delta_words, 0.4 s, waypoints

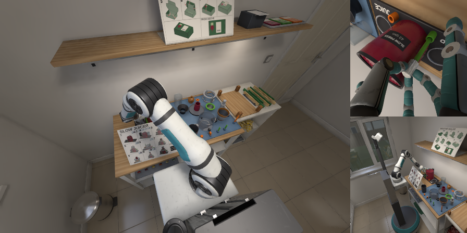R -251 753 603, 18 75 63, -96 -1 29, 15, tips 0 -15 145, 100 -33 140, 9 13 145, -9 13 145, -100 -33 140. Base. Head -20 52. Camera 912, 0 79 62, 100 0 0

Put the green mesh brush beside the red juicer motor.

R down 22 close 15t500521486i500500500m490480486r509480487l500500500
